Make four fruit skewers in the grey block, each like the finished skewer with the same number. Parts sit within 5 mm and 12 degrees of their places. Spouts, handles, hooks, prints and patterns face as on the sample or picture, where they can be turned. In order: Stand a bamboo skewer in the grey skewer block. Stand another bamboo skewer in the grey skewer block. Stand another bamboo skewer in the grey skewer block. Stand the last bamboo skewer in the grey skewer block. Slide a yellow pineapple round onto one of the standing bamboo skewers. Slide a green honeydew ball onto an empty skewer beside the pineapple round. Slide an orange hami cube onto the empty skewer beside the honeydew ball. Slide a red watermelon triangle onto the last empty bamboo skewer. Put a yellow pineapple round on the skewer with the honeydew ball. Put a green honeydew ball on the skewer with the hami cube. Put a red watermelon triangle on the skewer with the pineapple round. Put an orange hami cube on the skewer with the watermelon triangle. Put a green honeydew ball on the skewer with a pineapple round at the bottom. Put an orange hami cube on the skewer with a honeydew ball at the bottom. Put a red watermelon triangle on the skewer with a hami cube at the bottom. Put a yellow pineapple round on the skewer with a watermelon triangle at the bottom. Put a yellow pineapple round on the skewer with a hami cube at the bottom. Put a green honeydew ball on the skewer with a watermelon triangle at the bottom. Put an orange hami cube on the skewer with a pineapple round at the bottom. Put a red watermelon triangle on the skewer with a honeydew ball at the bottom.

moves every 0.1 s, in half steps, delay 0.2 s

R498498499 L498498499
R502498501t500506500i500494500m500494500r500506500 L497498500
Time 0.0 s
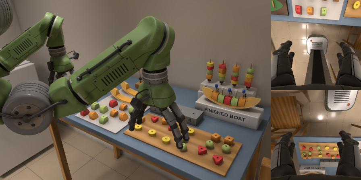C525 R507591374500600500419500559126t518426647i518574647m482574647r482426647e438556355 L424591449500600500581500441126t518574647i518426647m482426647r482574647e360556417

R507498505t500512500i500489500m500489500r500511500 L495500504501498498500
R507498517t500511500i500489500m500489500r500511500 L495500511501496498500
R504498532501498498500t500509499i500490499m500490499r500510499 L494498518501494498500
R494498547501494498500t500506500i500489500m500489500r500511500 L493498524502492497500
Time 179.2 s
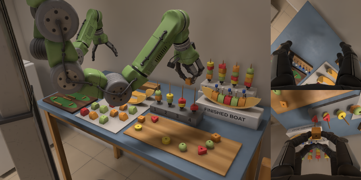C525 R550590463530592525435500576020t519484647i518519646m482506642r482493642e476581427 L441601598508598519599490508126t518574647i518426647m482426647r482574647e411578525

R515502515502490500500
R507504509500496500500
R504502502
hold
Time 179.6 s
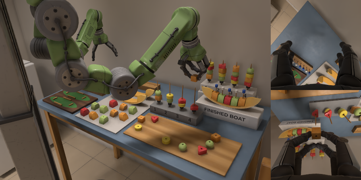C525 R556589467525592530424500565020t519484647i518519646m482506642r482493642e481577428 L441601598508598519599490508126t518574647i518426647m482426647r482574647e411578525

hold
hold
hold
hold
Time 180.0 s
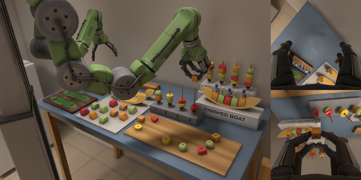C525 R556589467525592530423500564020t519484647i518519646m482506642r482493642e482578429 L441601598508598519599490508126t518574647i518426647m482426647r482574647e411578525

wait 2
R498510500500498500500
R498520500e502520500
R500526498500498500500e500524500
R500526498e494516498
R498526498
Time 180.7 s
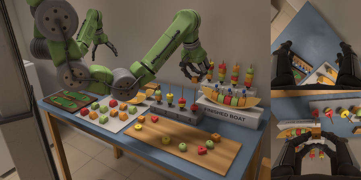C525 R556592467525592530423500564020t519484647i518519646m482506642r482493642e482580429 L441601598508598519599490508126t518574647i518426647m482426647r482574647e411579525

R496526498
R498526498
R496532498
R496542498
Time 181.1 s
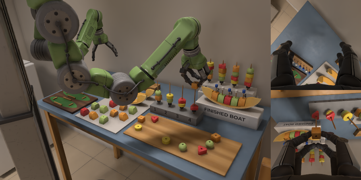C525 R556598467525592530423500563020t519484646i518519646m482506642r482493642e480583428 L441601598508598519599490508126t518574647i518426647m482426647r482574647e411579525

R496550498
R496554496
R496554496
R496554496
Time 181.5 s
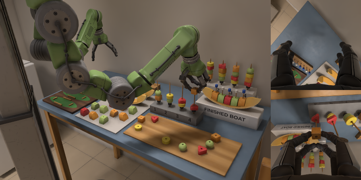C525 R556605467525592530423500563019t519484646i518519646m482506642r482493642e477586427 L441601598508598519599490508126t518574647i518426647m482426647r482574647e411579525

R496552498
R496540498
R496526498t500508497i500487496m500496499r500504499
R498512498t500503499i500495499m500499500r500501500
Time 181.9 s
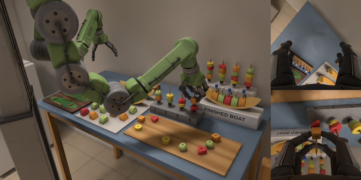C525 R556616467525592530423500563019t519484646i518519646m482506642r482493642e474590426 L441601598508598519599490508126t518574647i518426647m482426647r482574647e411579525

R498502498t500499500i500501500m500501500r500499500
Rt500499500m500501500r500499500
Rt500498500i500502500m500502500r500498500
Rt500498500i500502500m500503500r500497500
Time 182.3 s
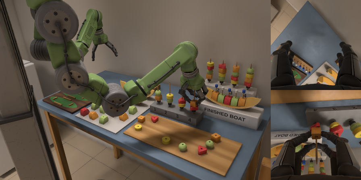C525 R555618467525592530423500563022t519483647i518520646m482507643r482493643e473591426 L441601598508598519599490508126t518574647i518426647m482426647r482574647e411579525

Rt500495500i500505500m500508501r500492501
Rm500511502r500489502
Ri500502500m500511503r500489503
R498492498i500499500m500508502
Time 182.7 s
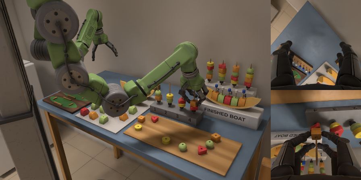C525 R555619467525592530423500563028t519480647i518523646m482510643r482489643e473591425 L441601598508598519599490508126t518574647i518426647m482426647r482574647e411579525

R500486498i500498500m500505502r500495502
R500478498i500498500m500503501
R498470498
R495470490r500499500
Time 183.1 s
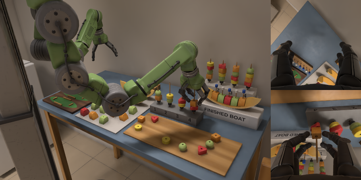C525 R555618467525592530423500563032t519477647i518525646m482521646r482479646e473591426 L441601598508598519599490508126t518574647i518426647m482426647r482574647e411579525

R489478479m500501500
R482484465500496500500
R478490448500492500500t500499500i500501500m500502500r500498500
R471496432500486500500t500495500i500504500m500505500r500495500
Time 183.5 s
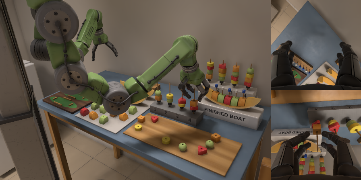C525 R554612465525592530423500563031t519477647i518524646m482523647r482477647e474590425 L441601598508598519599490508126t518574647i518426647m482426647r482574647e411579525

R463500419500480500500
R460508413500476500500t500497500
R460514411500474500500
R460520409500472502500i500501500
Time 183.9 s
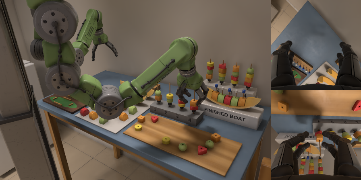C525 R548611451522592533417500555038t519473647i518526647m482526647r482473647e468591419 L441601598508598519599490508126t518574647i518426647m482426647r482574647e411579525

R460526409498472502500
R462530415498476500500
R463534421498480500500
R468534434500488502500
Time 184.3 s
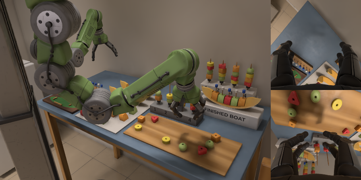C525 R539615431515592537407500537040t519472647i518528647m482528647r482472647e461590414 L441601598508598519599490508126t518574647i518426647m482426647r482574647e411579525

R475532450500494502500
R482528469
R491522483498498500500
R497514492
